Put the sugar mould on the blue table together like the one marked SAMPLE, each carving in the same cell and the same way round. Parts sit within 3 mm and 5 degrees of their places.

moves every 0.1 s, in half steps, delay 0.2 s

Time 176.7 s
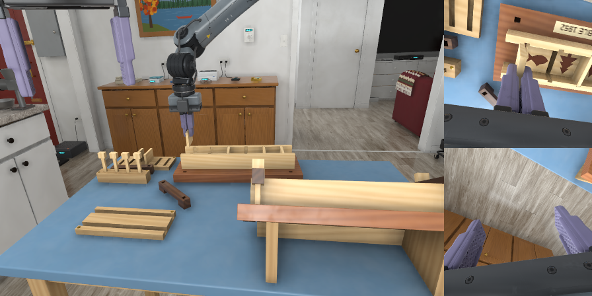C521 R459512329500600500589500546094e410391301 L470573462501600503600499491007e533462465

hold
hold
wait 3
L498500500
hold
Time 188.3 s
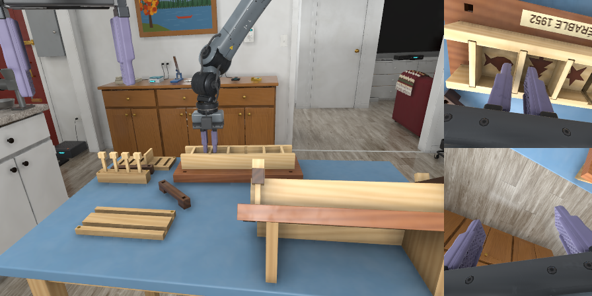C521 R459512329500600500589500546094e410391301 L485585460500600499600500491020e537460460

L395498540500504500500e450572529
L375516545
L379518544500504500500
L381520545
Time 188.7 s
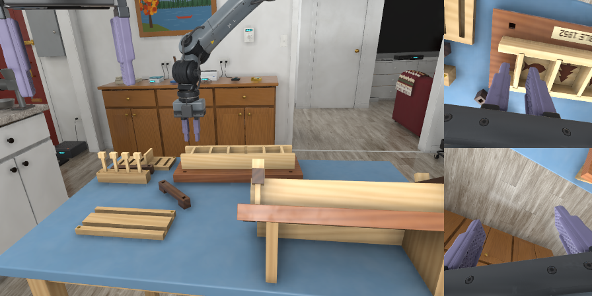C521 R459512329500600500589500546094e410391301 L468579466500600500599500489024e533463464

L383524544500502498500
L389524541500504498500
L400522536
L432524526
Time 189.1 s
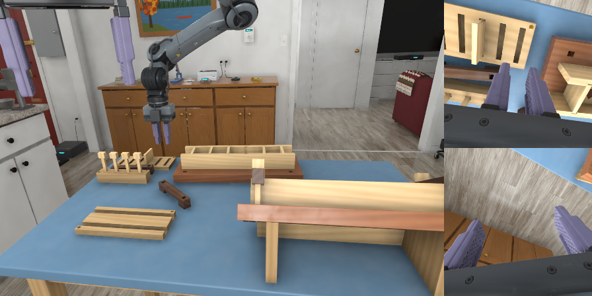C521 R459512329500600500589500546094e410391301 L441583475500600499599500487024e512481472

L462524514e464522497
L486514503e488514493
Le500504498
L500500502502502501500
